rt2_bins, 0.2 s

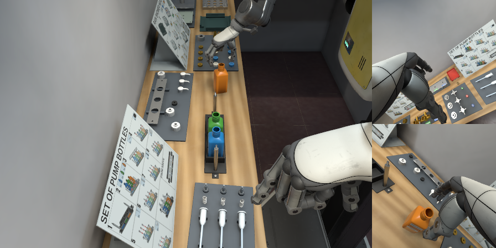R 473 -379 1012, 0 0 -100, 98 22 0, 81, tips 11 2 134, 26 99 136, 7 99 135, -11 44 71. L 414 537 1389, 0 0 -100, -100 0 0, 74, tips 9 10 133, 16 -112 134, 6 -47 80, -11 -44 72. Base. Camera 550 769 1760, 6 -71 -70, -100 -4 -4

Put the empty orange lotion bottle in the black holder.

0 128 128 127 128 128 128 55 128 128 128 128 128 128 128 128 128 128 128 128 128 128 128 128 128 128 74 128 128 128 128 128 128 128 128 128 128 128 128 128 128 128
